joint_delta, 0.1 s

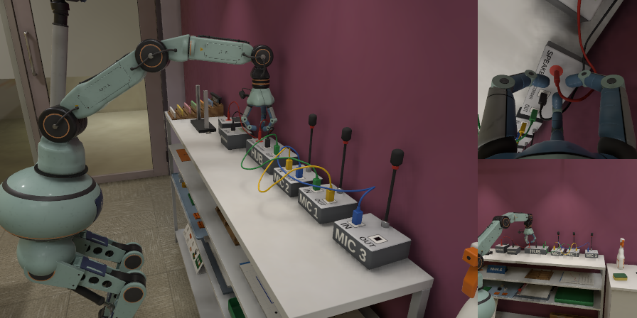R joints 14 39 47 3 83 -11, 609 -146 100, 1 0 -100, 100 -6 1, 28, tips 0 -22 132, 19 11 133, -19 11 133. Torso joints 156. Base. Camera 175 -1228 424, 29 89 -35, 95 -31 0

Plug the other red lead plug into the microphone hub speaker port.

R500500500500500500489t500505500i495497500m505498500 B500500500
